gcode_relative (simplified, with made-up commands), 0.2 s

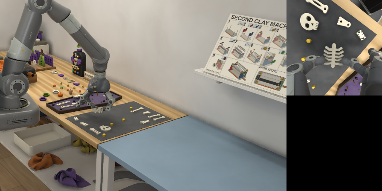R 480 -35 59, 0 0 -100, -64 77 0, 44, tips 0 -37 159, 30 108 169, 0 30 160, -30 110 168. Base. Camera -275 -1666 786, 50 80 -34, 86 -51 7

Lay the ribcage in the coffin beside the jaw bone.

G91 G1 X-0.1 Y-0.1 Z0.9 A0.0 B0.0 C0.0 S29.2
M100 (ring) 0.0 -1.4 0.6
